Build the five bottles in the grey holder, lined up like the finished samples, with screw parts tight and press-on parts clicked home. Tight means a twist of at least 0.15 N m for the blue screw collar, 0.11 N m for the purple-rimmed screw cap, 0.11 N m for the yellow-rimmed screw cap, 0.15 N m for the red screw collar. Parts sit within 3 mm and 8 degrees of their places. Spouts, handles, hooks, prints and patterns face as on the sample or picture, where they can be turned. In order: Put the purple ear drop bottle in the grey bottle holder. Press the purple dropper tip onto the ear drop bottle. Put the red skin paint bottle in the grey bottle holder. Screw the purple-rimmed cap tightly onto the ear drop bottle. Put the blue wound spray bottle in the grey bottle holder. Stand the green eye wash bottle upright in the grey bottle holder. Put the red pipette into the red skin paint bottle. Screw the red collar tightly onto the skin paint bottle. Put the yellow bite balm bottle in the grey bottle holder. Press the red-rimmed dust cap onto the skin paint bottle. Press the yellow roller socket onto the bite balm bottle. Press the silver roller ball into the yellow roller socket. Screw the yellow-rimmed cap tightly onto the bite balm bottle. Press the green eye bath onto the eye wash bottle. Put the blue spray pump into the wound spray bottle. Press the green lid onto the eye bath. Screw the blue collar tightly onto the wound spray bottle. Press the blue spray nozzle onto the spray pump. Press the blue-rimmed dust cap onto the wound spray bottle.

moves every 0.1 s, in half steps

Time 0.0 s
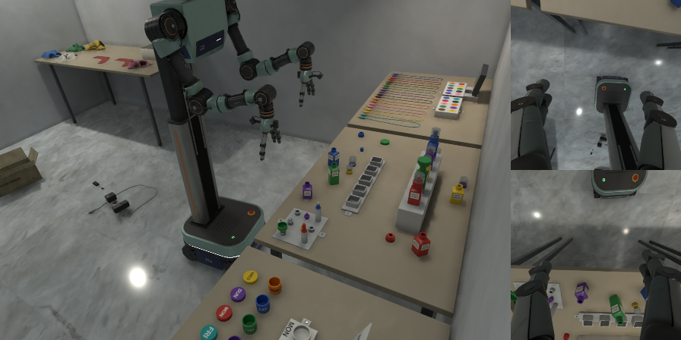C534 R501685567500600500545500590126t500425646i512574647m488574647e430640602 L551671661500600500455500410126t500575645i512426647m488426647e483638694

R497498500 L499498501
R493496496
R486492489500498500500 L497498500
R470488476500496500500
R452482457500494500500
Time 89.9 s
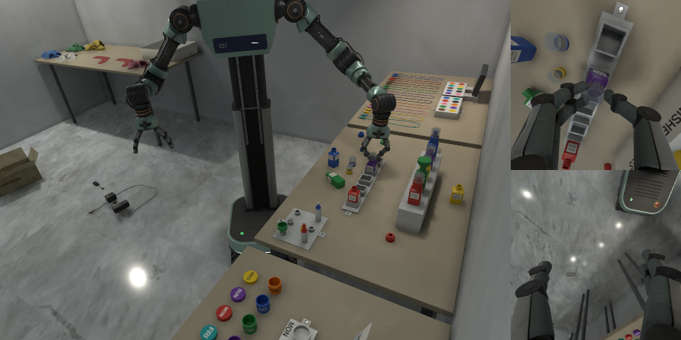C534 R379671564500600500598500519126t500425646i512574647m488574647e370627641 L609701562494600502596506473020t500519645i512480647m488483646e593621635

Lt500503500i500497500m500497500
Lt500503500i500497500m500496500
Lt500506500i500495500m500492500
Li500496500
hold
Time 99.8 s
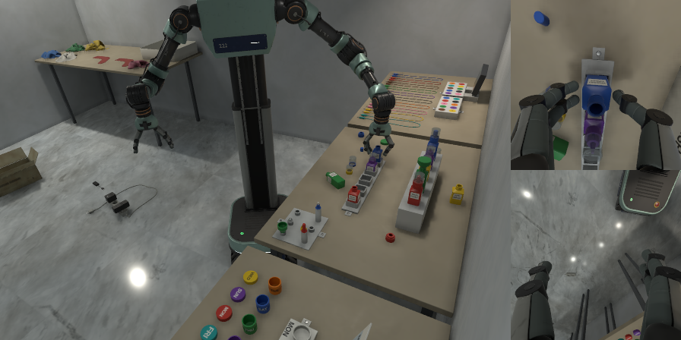C534 R379670564500600500598500519126t500425646i512574647m488574647e369627641 L619707579500600502586501449048t500533645i512468647m488468647e599615648

hold
hold
L499486501
L499470501m500501500
L500446503t500495499i500504499m500504499
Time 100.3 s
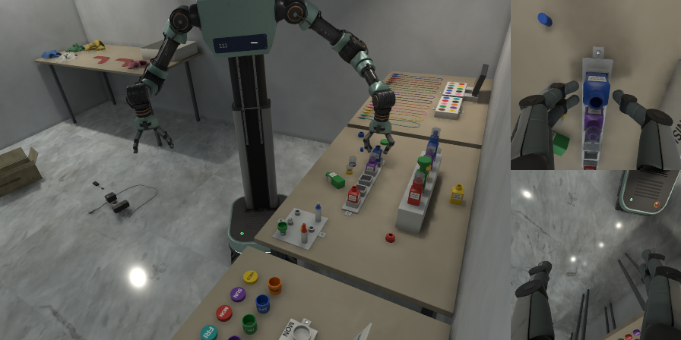C534 R380670564500600500598500519126t500425646i512574647m488574647e370627641 L619703579500600501586501449048t500533645i512468646m488468647e601613649

L494430503499496499500t500499500i500501500m500501500
L462440498494482497500
L426464497492466497500
L405494496487454496500
L398520491483448497500
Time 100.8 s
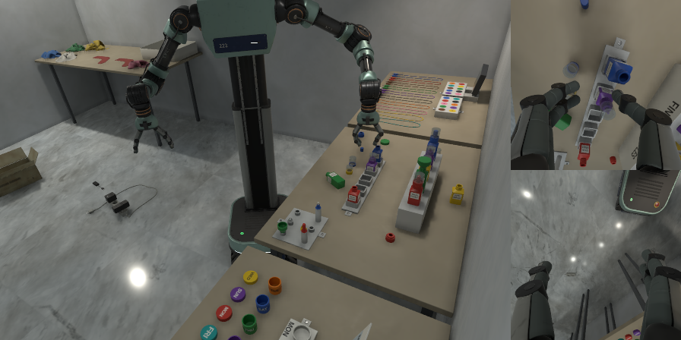C534 R380670564500600500598500519126t500425646i512574647m488574647e370627641 L603694578504600494596494474046t500532645i512469646m488469647e607603653

L400532481480446497500
L407532471480444500500
L408534462479444501500
L414534456479446501500
L417532453480450503500
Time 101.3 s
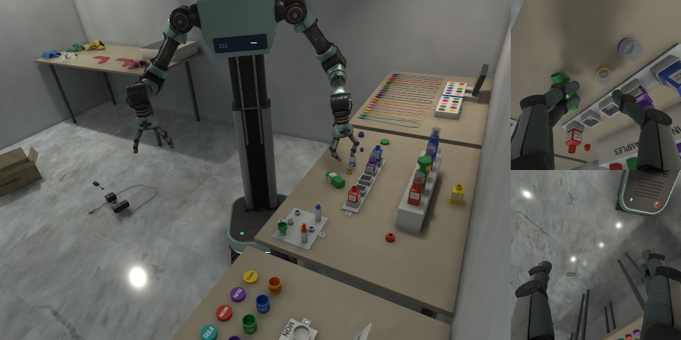C534 R380670564500600500598500519126t500425646i512574647m488574647e370627641 L579704568511597479597495525046t500532645i512469646m488469647e582629658

L422530453482458504500
L434528459486470503500
L448522465490482501500
L468514479496492501500
L482508487499496501500
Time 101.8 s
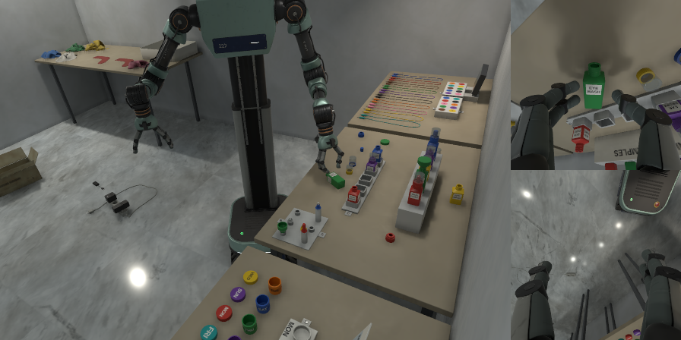C534 R379671564500600500598500519126t500425646i512574647m488574647e370627641 L565709558514595473590500544046t500532645i512469646m488469647e560640652

hold
L500500500
hold
hold
L501504501499500499500
L504512499
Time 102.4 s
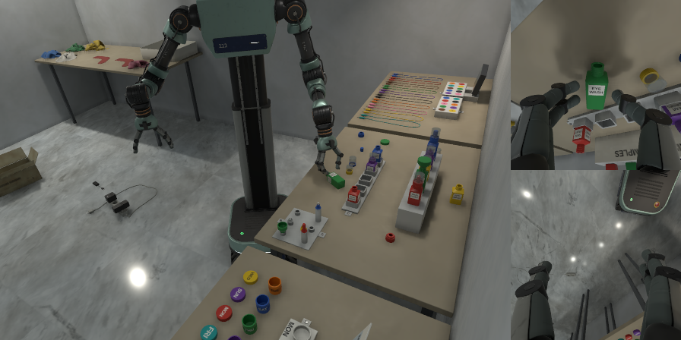C534 R379671564500600500598500519126t500425646i512574647m488574647e369627641 L564710557514595473589500545046t500532645i512469646m488469647e558641651

L504522496
L506532492
L506534492
L504528493t500496500i500504500m500504500
L504520496i500505500m500505500
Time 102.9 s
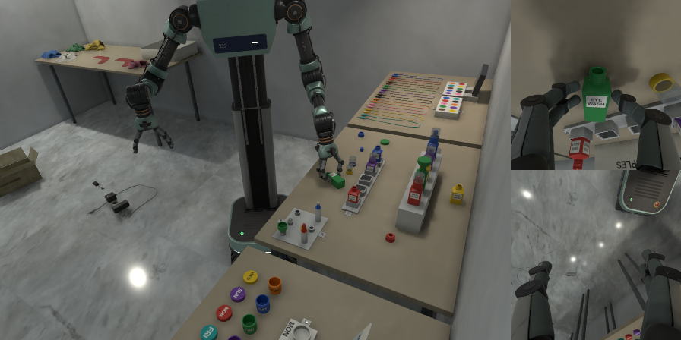C534 R379671564500600500598500519126t500425646i512574647m488574647e369627641 L566719555514595473589500545043t500530645i512470646m488471647e556642648

L503512497t500496500m500505500
Lt500496500i500505500m500504500
Lt500496499m500503499
Lt500489497i500508498m500508498
Lt500482494i500513496m500513496
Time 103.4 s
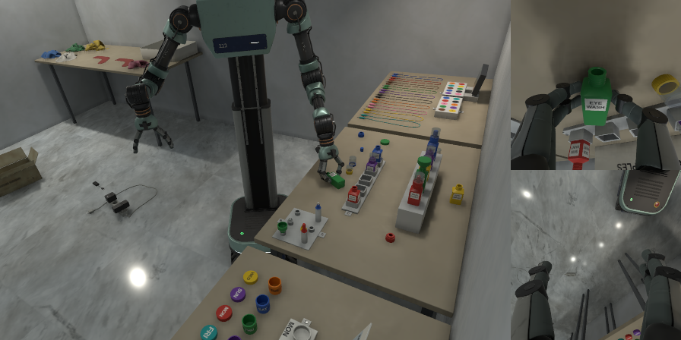C534 R379671564500600500598500519126t500425646i512574647m488574647e369627641 L566720555514595473589500545034t500526645i512475646m488475646e556642647

Lt500482494i500514496m500514496
Lt500482494i500515496m500515496
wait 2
L501486501499502499500t500482494
L501476501499506496500
L504474501499528482500
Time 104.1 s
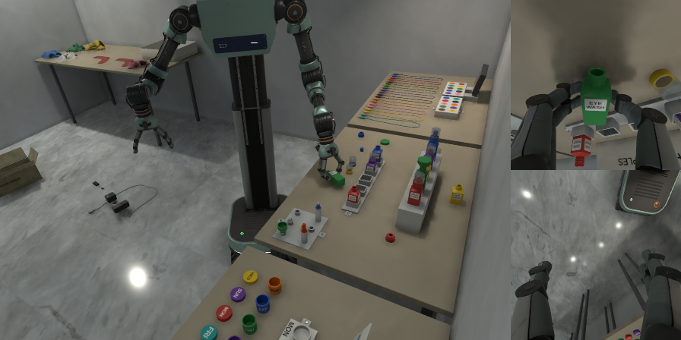C534 R379671564500600500598500519126t500425646i512574647m488574647e369627641 L566717554516595472591497541032t500525645i512475646m488476646e556642648

L506480500500554466500
L506482497502570453500
L507484496504574448500
L508486497507574445500
L507490499510572442500
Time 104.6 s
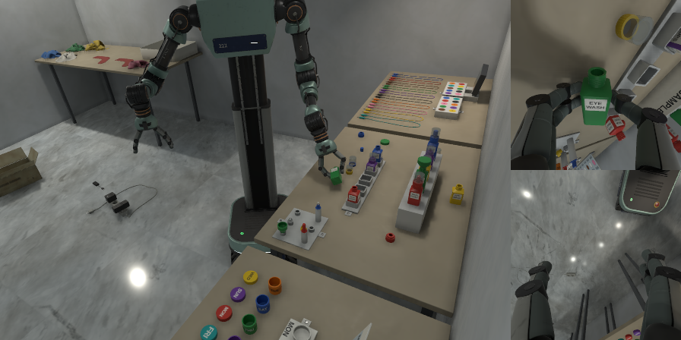C534 R379671564500600500598500519126t500425646i512574647m488574647e370627641 L568713553532586461590459485032t500525645i512476646m488476646e550643653

L506490497514568438500
L507490499519566436500
L508490497521564434500
L508490497524560434500
L508490497527558431500
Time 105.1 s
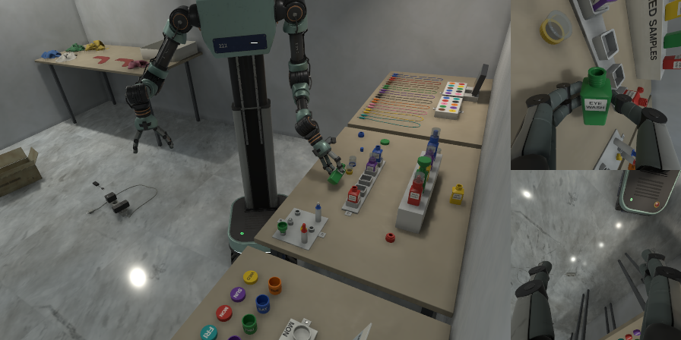C534 R379671564500600500598500519126t500425646i512574647m488574647e370627641 L571710552553567448521430431032t500525645i512476646m488476646e542643657

L508492497530554431500
L508492497533550428500
L510490496534546427500
L513490496536540428500
L514492494534536429500
